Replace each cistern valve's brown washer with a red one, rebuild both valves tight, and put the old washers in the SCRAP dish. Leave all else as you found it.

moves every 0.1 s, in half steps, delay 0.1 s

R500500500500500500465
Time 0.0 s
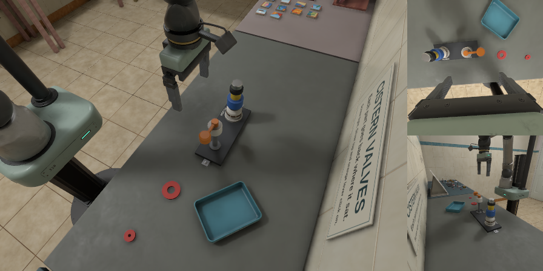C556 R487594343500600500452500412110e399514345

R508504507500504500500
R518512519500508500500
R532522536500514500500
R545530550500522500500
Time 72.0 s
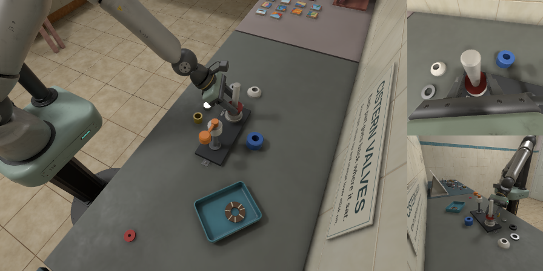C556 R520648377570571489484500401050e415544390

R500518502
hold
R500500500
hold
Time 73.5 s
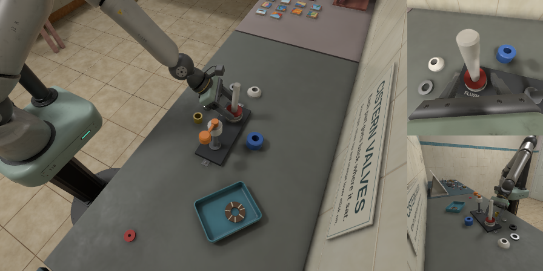C556 R514648378570571489485500401072e409540392

R462430522
R501414526
R527406531
R538406533
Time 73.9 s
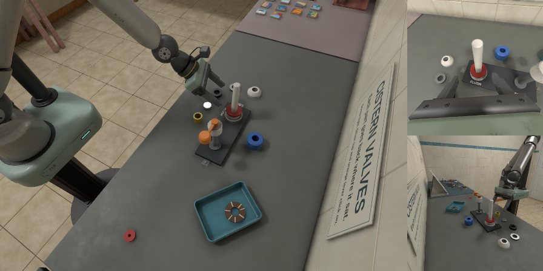C556 R508634382570571489485500401078e399533393

R547416539
R557432545
R566472552
R571512555
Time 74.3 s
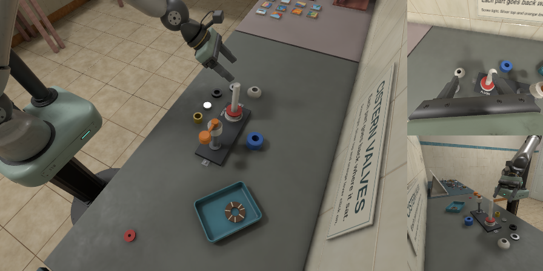C556 R519615392570571489485500401078e399535397

R561554548
R545580538
R535596529
R530600526
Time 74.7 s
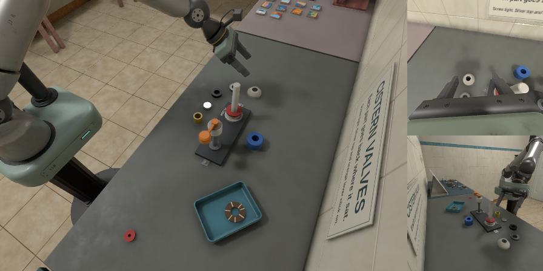C556 R532628402569571489484500401078e410552403

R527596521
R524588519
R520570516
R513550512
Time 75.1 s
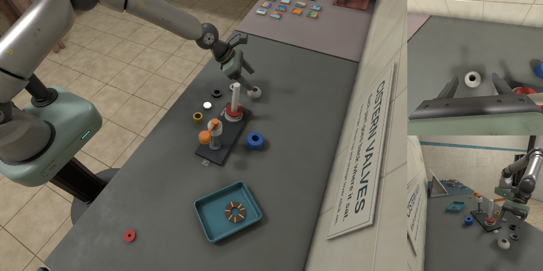C556 R537648407570571489484500401078e417567406

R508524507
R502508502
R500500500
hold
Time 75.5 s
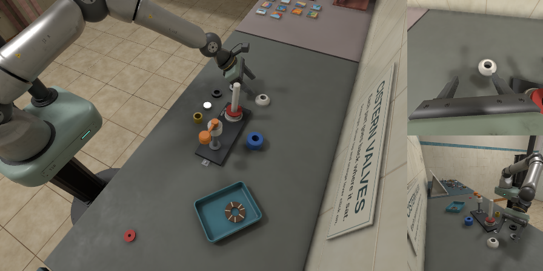C556 R539653408570571489485500401078e418570406

hold
R514500479
R526500460
R531500451
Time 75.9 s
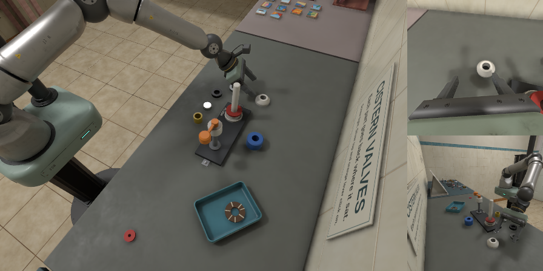C556 R542653403570571489484500401078e421570403

R524498460
R517498474
hold
R500502500
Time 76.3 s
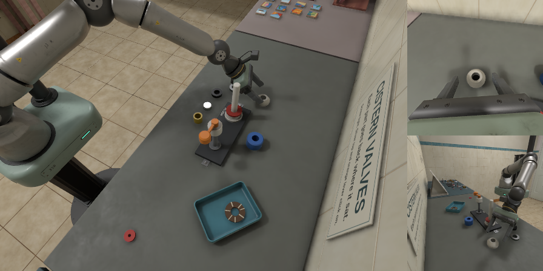C556 R545653398570571489485500401078e424569399

hold
hold
hold
R508514498
R514528497
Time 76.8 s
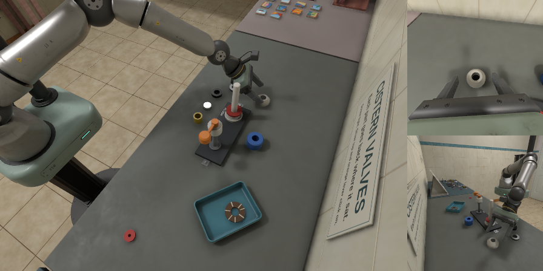C556 R545653397570571489485500401078e425571399

R517534494
R515528495
R510518498
R502508500
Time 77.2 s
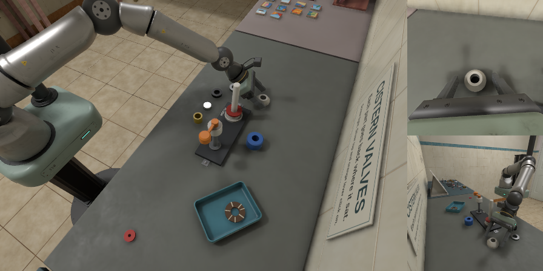C556 R549660396570571489485500401078e428576398

R500502500
hold
hold
R500498500500500500460
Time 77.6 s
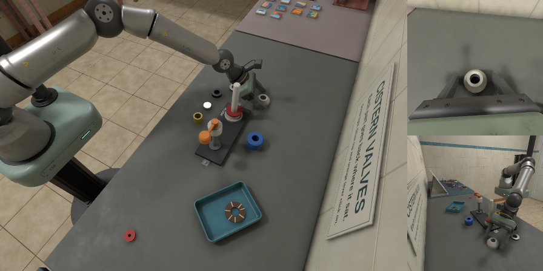C556 R549661397570571489485500401078e428577397

R500500500500500500460
R500500500500500500460
R500500500500500500490
R500500500500500500490
R500500500500500500490
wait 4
R498478498
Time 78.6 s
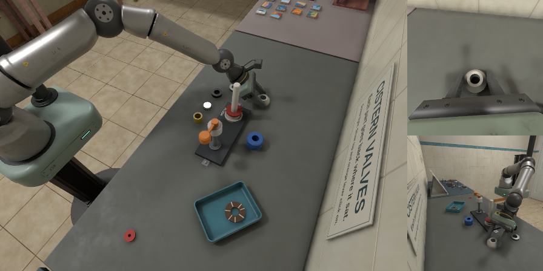C556 R549661397570571489485500401054e428577397

R495452497
R488424492
R483408489
R479398486
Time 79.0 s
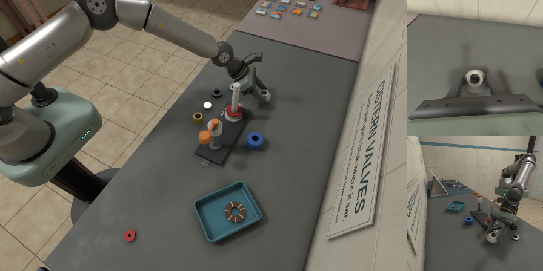C556 R548651396570571489485500401054e426569397

R474396483
R471396479
R466400476
R452414467
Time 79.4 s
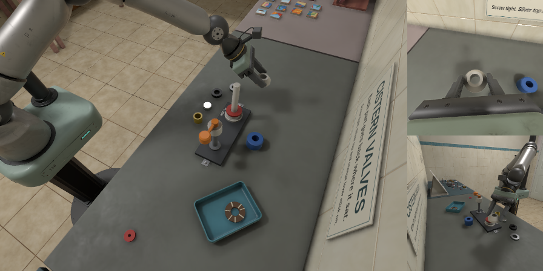C556 R541626391570571489485500401054e416547392

R438432456
R426460448
R423486445
R440508459
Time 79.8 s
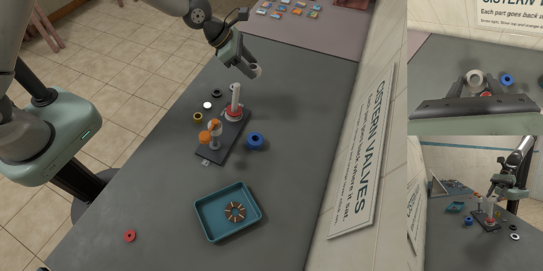C556 R527613381570571489485500401054e403530386

R464522475
R486520491
R495508497
hold
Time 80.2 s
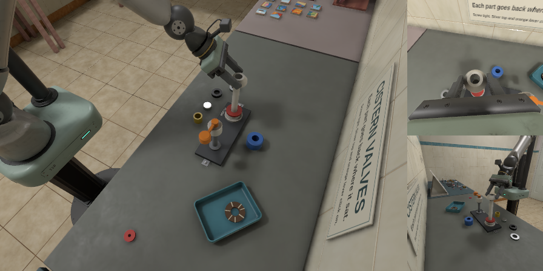C556 R520616377570571489485500401054e401528385

hold
hold
R500504500
R500508500
R500514500
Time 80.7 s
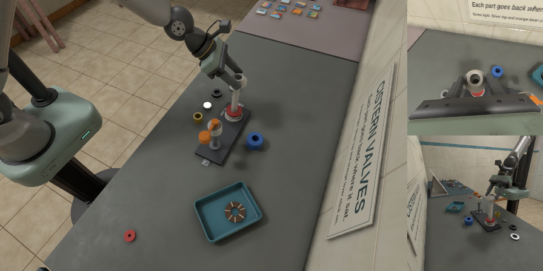C556 R520617377570571489485500401054e402529385

R498520500
R498526500
R500534500
R502550500
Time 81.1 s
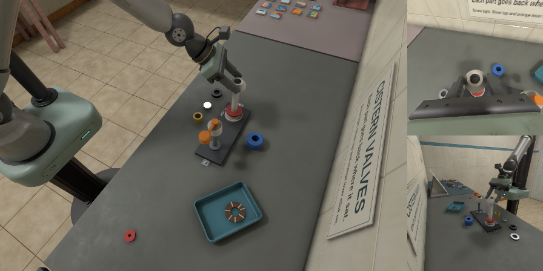C556 R520623377570571489485500401054e404531386

R500564500
R500570500
R500570500
R500568498
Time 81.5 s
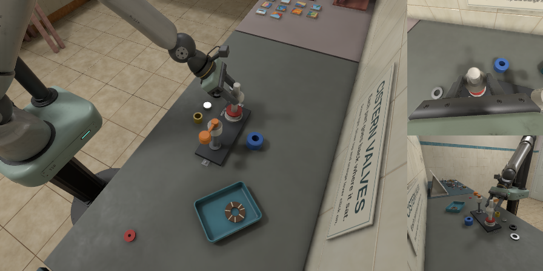C556 R520636377570571489484500401054e408536388

R500564500
R500548500
R500532500
R500516500
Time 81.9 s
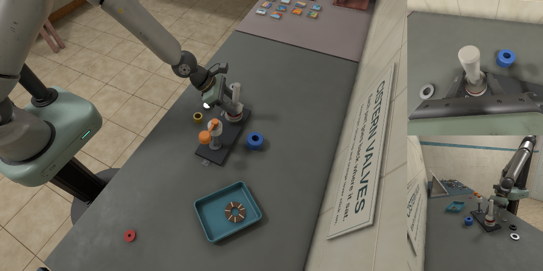C556 R520649377570571489485500401054e415543390

R500508500
hold
hold
R500500500500500500519
hold
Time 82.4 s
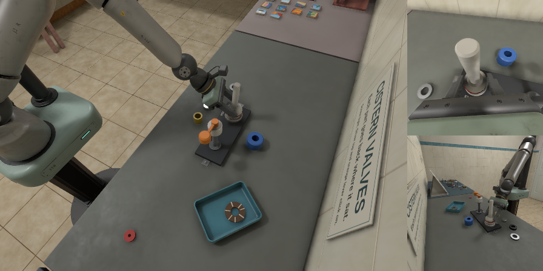C556 R520649377570571489485500401056e415544390

hold
hold
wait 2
R482492504
R461482508
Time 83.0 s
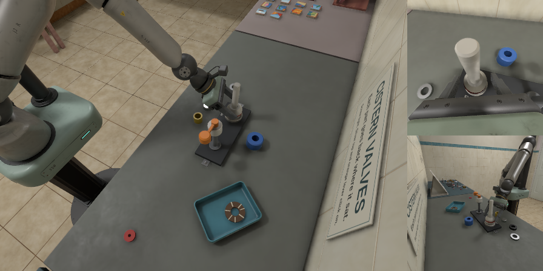C556 R518649377570571489485500401073e414543390

R441472519
R441470531500500500494
R474484561
R516504585
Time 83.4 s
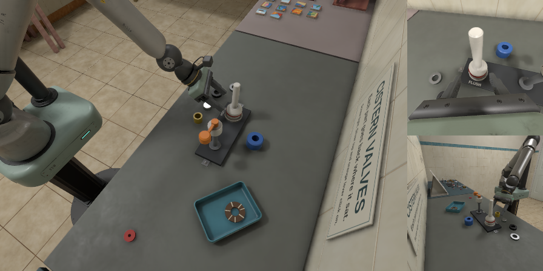C556 R508643382570571489485500401067e405538394

R536520595
R536526593
R535530587
R531532581
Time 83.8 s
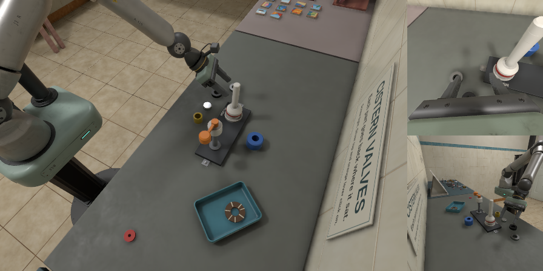C556 R516649405570571489485500401067e402554410

R524526565
R517518543
R508510521
R504504507
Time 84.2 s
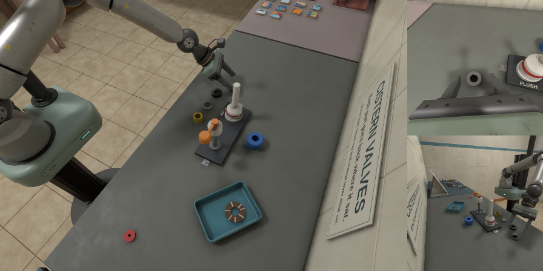C556 R520653415570571489485500401067e402565416

hold
hold
hold
R506514499
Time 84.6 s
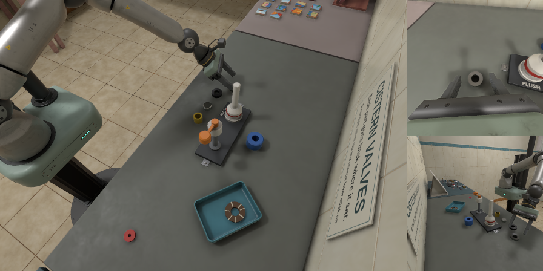C556 R520653415570571489485500401067e402565416

R514528499
R518536498
R516530497
R509520496
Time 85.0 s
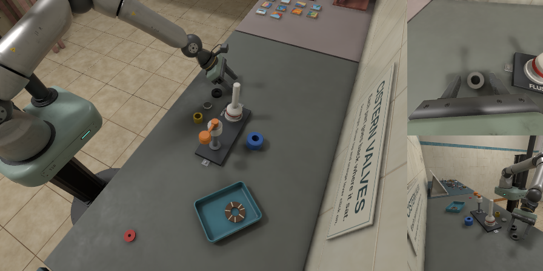C556 R523660415570571489485500401067e406570416

hold
hold
R500500500500500500460
R500502500500500500460
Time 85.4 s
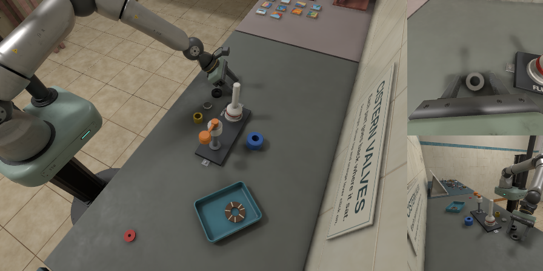C556 R524661415570571489485500401055e406571415

R500500500500500500460
R500500500500500500490
R500500500500500500490
R500500500500500500490
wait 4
R500480498
R499456494
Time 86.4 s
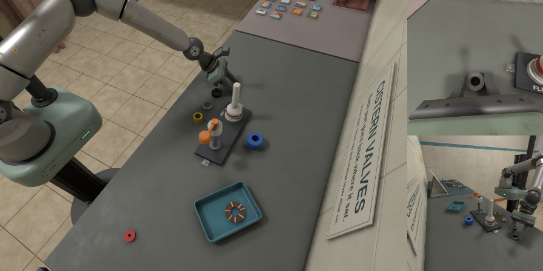C556 R524661415570571489485500401042e406571415

R497430478
R496416462
R496408450
R495408446
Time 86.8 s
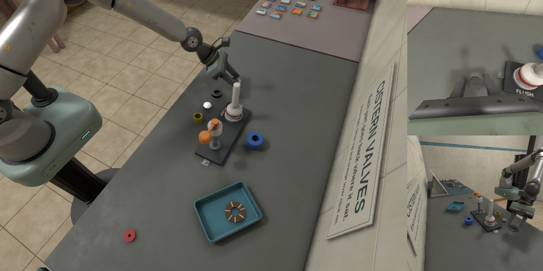C556 R523644409570571489485500401042e404555409

R495410446
R495410446
R496412440
R494420432
